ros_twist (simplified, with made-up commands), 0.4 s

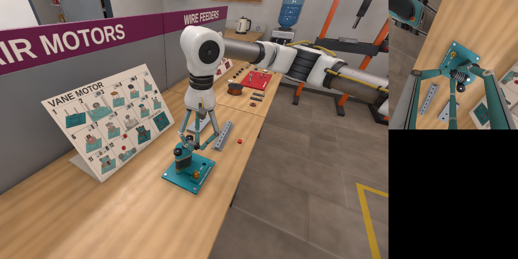R 590 -175 986, 0 0 -100, 100 -9 0, 23, tips 0 -16 199, 17 8 200, -17 8 199. Base. Camera 442 228 1377, 29 -74 -61, -92 -40 4

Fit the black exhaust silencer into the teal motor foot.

twist: {linear: {x: -0.015, y: 0.003, z: -0.038}, angular: {x: 0.00, y: 0.00, z: 0.00}}
gripper: {position: 0.008}
thumb: {thumb_x: 0.000, thumb_y: 0.000, thumb_z: 0.000}
index: {index_x: 0.000, index_y: 0.000, index_z: 0.000}
middle: {middle_x: 0.000, middle_y: 0.000, middle_z: 0.000}
cmd_vel: {linear: {x: 0.000, y: 0.000}, angular: {z: 0.000}}
